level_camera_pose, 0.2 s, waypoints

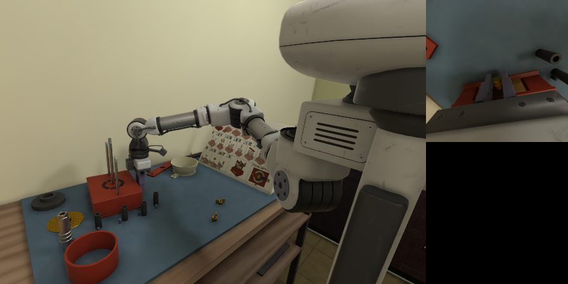R -244 420 717, 0 100 -1, 56 0 -83, 20. Base. Camera 1362, 2 30 95, 100 -7 0
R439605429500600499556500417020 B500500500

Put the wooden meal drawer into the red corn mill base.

R439605429499600499556500417000
